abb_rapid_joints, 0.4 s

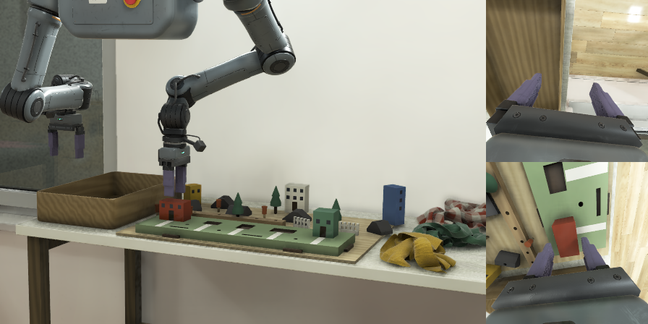R joints 59 7 -118 104 -65 -38 97, 198 -15 115, -1 0 -100, -100 1 1, 55. L joints -14 14 7 110 66 -107 -75, 300 420 179, 0 0 -100, 11 99 0, 94. Torso joints 644. Base. Camera -1718 -1038 517, 91 39 -15, 39 -92 1
T_ROB_R: MoveAbsJ [58.6,7.2,-118.4,103.9,-65.5,-37.5,96.7], vmax, fine, tool0;
T_ROB_R: g_MoveTo 54.5;
T_ROB_L: MoveAbsJ [-14.3,14.5,7.1,109.9,66.1,-107.4,-75.2], vmax, fine, tool0;
T_ROB_L: g_MoveTo 94.0;
Set_torso [643.8];
Set_base [0.0,0.0,0.0];

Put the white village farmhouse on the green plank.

T_ROB_R: MoveAbsJ [58.9,7.2,-118.0,104.6,-66.5,-37.3,97.6], vmax, fine, tool0;
T_ROB_L: MoveAbsJ [-14.3,14.6,7.0,110.0,66.0,-107.5,-75.0], vmax, fine, tool0;
